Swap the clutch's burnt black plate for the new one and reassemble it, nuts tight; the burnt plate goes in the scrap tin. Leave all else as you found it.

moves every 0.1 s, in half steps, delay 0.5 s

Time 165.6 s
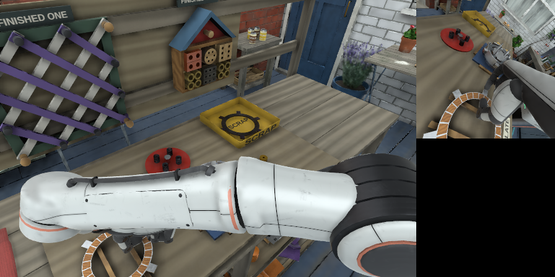C539 R469641335500600500577500564017t524537656i526587657m509563590r486560580l469559573e546554289

R567472553
R577486561
R581494565
R583496563
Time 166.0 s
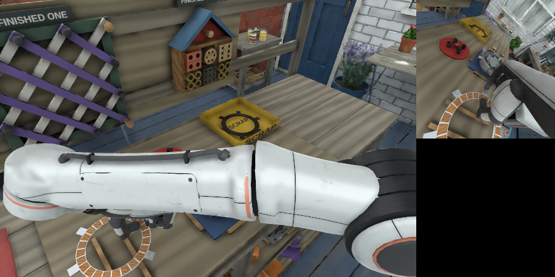C539 R470628336500600500577500564017t524537656i526587657m509564589r485560579l469559573e548552289

R584498565501502498500
R583498566
R580496564
R581496562
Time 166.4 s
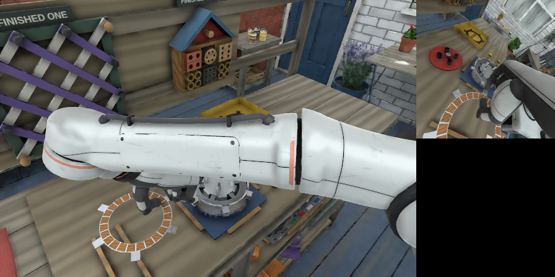C539 R485621348500600500577501564017t524537656i526587657m509564589r485560579l469559573e562544292

R578496560
R572498557
R563500550
R555504543
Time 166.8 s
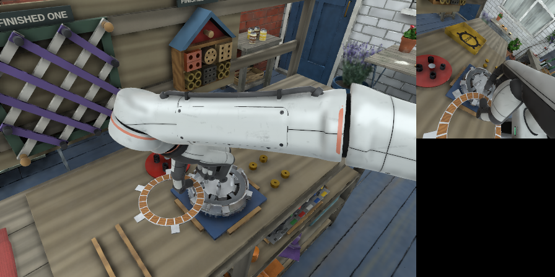C539 R502621362500600500577500564017t524537656i526587657m509564589r485560579l469559573e573539293

R543514533
R529526521
R515530513
R508530506
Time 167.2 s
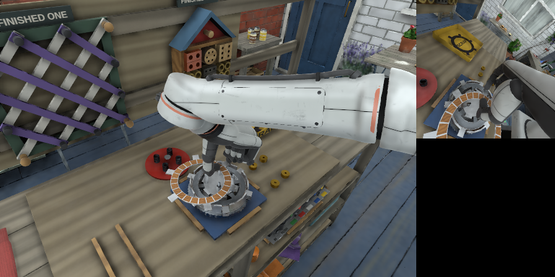C539 R517621373500600499577501564017t524537656i526587657m509564589r485560579l469559573e580537293

R504524501
R503516500
R501508498
R501504498
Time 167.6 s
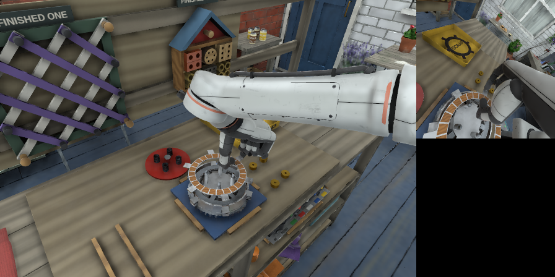C539 R526625381500600500577500563017t524537656i526587657m509564589r485560579l469559573e583536294

hold
hold
hold
R504504501502502504500
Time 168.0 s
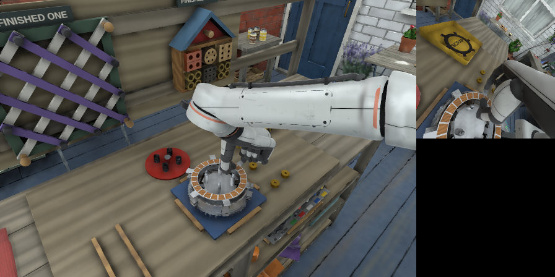C539 R527630382500600500577500563017t524537656i526587657m509564589r485560579l469559573e582537295

R507510501502504507500
R510510500502502507500
R507506501502502504500
hold
R503500500
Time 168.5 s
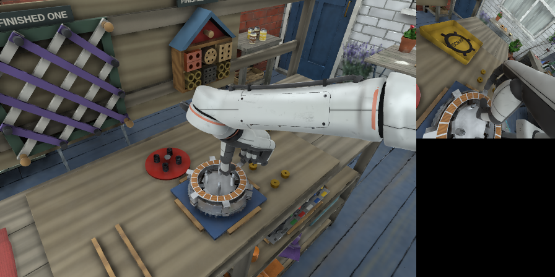C539 R527631382500600500577500563017t524537656i526587657m509564589r485560579l469559573e582537295

R503498500502500501500
hold
R501498498
Rt502516493i501488494r500501500
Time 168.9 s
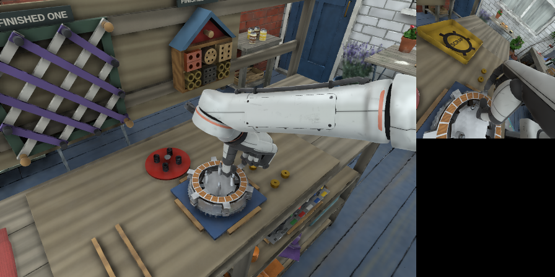C539 R528633382496600502579502561017t524537656i526587657m509564589r485560579l469559573e583536294

hold
hold
hold
R501500498498500499500
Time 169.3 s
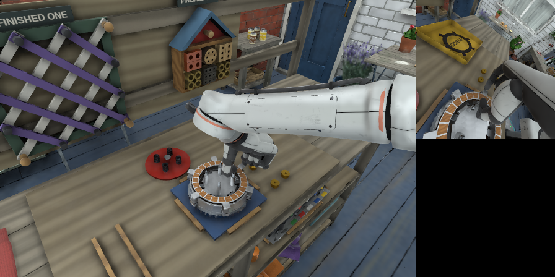C539 R528633382496600503579501561017t524537656i526587657m509564589r485560579l469559573e583536294

hold
hold
R503500500
R503502500
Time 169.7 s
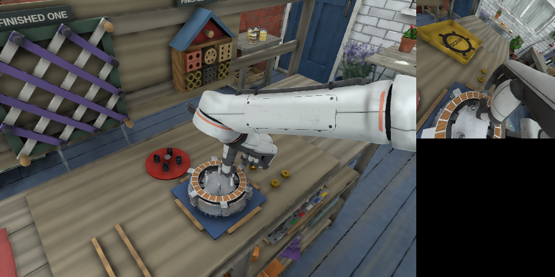C539 R528633382496600503579501561017t525537656i525587657m509564589r486561580l469559573e583536294

R503502500
R501502498
R501504498
R503498500
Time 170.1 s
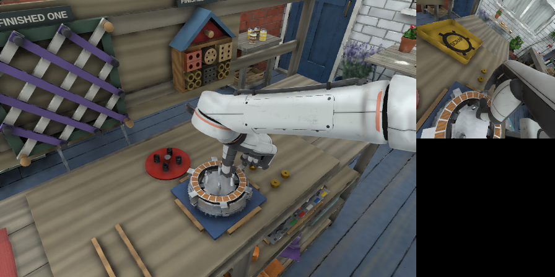C539 R528633382497600502579501561017t525537656i525587657m509564589r486561580l469559573e583536294

hold
hold
hold
hold
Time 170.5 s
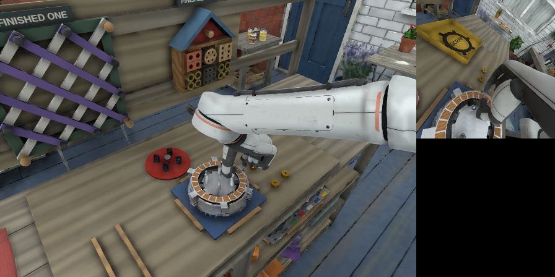C539 R528634382497600502579501561017t525537655i525587657m509564589r486561580l469559573e583536295

hold
hold
R502498501
R502498501500498500500
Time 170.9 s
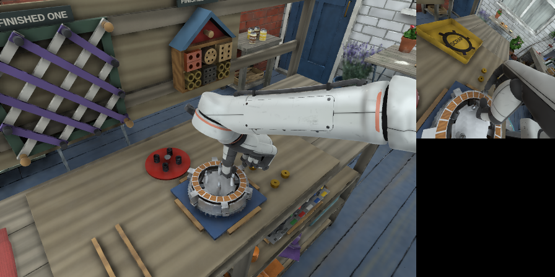C539 R528634382497600502579501562017t524537655i525587658m509564589r486561580l469559573e583536294

R502498501500496500500
R500498500503496500500
R500498500503496500500
R498498499500496500500
R500500497
R503500497t500515495
hold
R504498498
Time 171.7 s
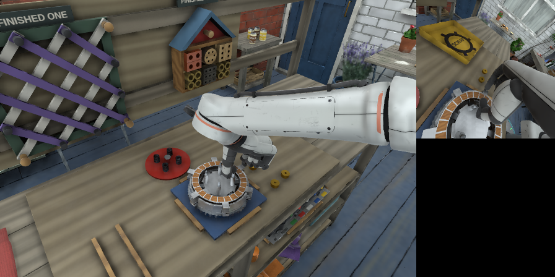C539 R528634382497600504577500564017t524537655i525587658m509564589r486561580l469559573e583536294

hold
hold
R504498501
hold
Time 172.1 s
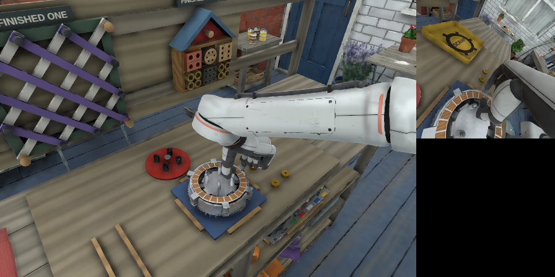C539 R528634382497600503576500565017t524537655i525587658m509564589r486561580l469559573e583536294

hold
R501500498
hold
R501502498
R501504498
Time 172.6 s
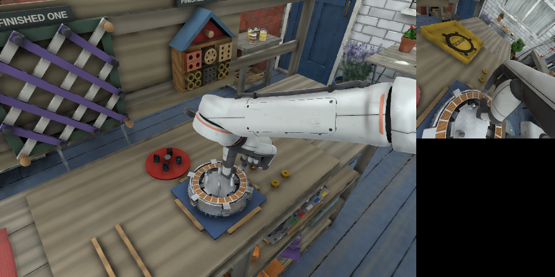C539 R528634382497600503576500565017t524537656i525587658m509564589r486561580l469559573e583536294

R501504498
R500502500
R502502501
R503504500
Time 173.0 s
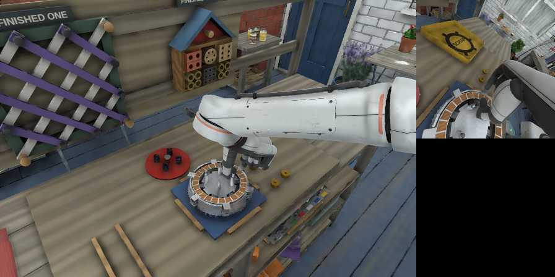C539 R528635382497600503576500565017t524537656i525587658m509564589r486561580l469559573e583536294

R503504500
hold
hold
R501502498t500512495i502489495
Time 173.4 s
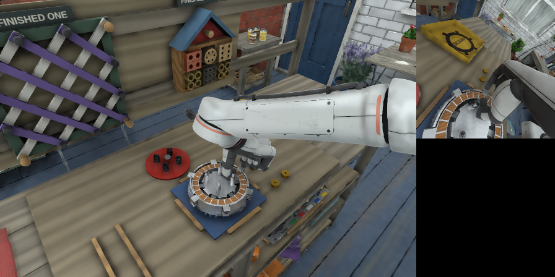C539 R528636382497600503576500565017t524537656i525587658m509564589r486561580l469559573e583536294

Rt500505498i501496498
Rt500499500i500501500
hold
Rt500497500i500502500
Ri499503500
Rt499494500i499505500
Rt499494501
Rt499494501i500502500
hold
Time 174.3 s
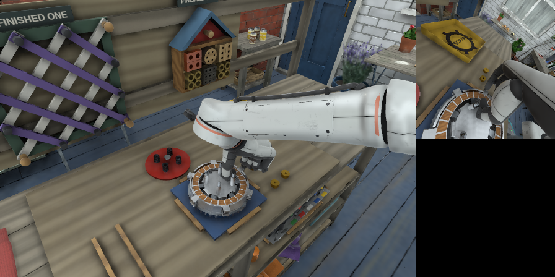C539 R528636382497600503576500565018t524537655i525588657m509564589r486561580l469559573e583536294

hold
hold
R501498498t500498501
R501496498
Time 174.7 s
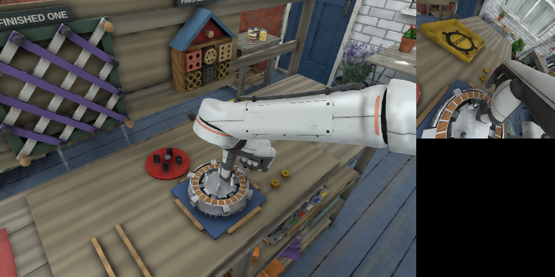C539 R528636382497600503576500565025t523532655i524593658m509564589r486561580l469559573e583536294

Rt500499501
R503490500r501500500l499500500
R503482500t500501500
R503470500t500504499i499502499m500499505r501498503l500499502
R501464498t501507499i500502499m500498510r499499505l502497507
R500460500497500497500t501507499m500497511r499498505l501498505
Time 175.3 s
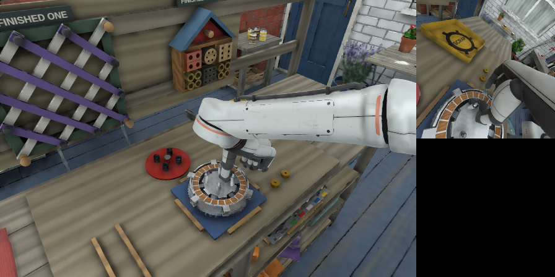C539 R528636382497600503576500565028t523530656i524593658m509564589r486561580l469559573e583536294

R500460500m499500508r499498509l501498507
R502464501497500497500t500503500i500499500m499500506l501499506
R503470500497500497500r500499506
R502480501t500501500r500500503
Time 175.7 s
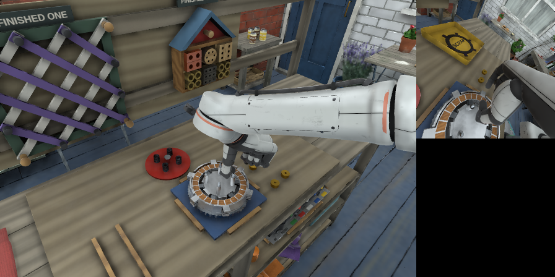C539 R528630382497600503576500565024t523533655i524595657m509563595r487559583l468558575e584536293

R502488501498500499500m500500501r500500502l501500501
R501492498
R501496498
hold
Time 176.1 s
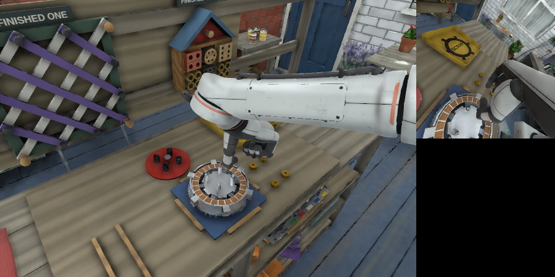C539 R528623382499600501576500565018t524538655i524595657m508562604r486557592l469556583e585536293

hold
hold
hold
hold
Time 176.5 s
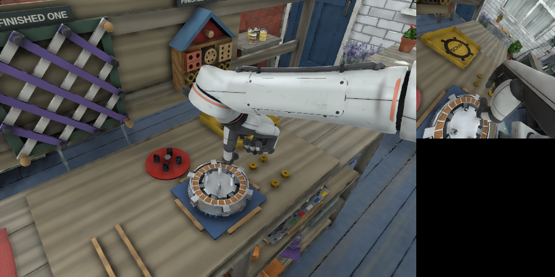C539 R528621382500600500576500565018t524539655i524595657m508561605r486557593l470556584e584536293

hold
R490500502500498500500
R478500508500492500500
R463500513500482500500
R455498517500472500500
R447498521502458501500
R441498521500448503500
R441496521500444503500
R440496523500440503500
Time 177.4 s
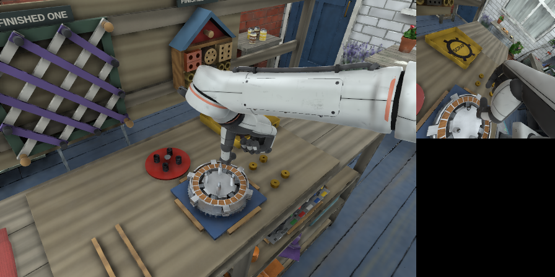C539 R525621383500600500574500567018t524539655i524595657m508561605r486557593l470556584e583536294

R440498523500440503500
R440498523502440504500
R440498523502440504500
R440498523502440504500
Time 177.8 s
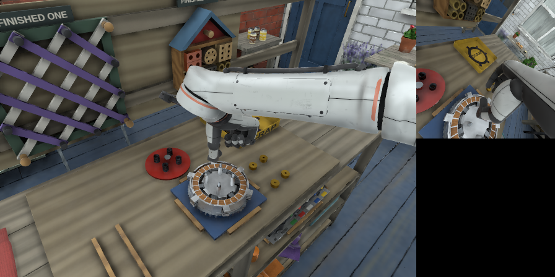C539 R513621387501600499552500585018t524539655i524595657m508561605r486557593l470556584e581537295

R440502523502442504500
R442508522501442506500
R444514521501444506500
R449518520501450506500
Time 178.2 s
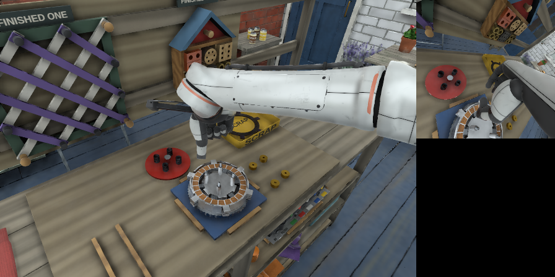C539 R498622393502600499504501600018t524539655i524595657m508561605r486557593l470556584e580538297

R453522519501458506500
R460526516501468506500
R471528513502482504500
R484526507500492503500
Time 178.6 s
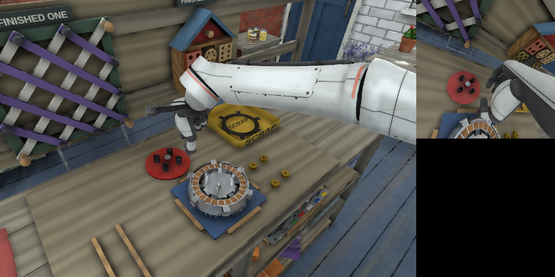C539 R484623398502600499460502592018t524539655i524595657m508561605r486557593l470556584e576540303

R493520502
R499514502
R500508500
hold
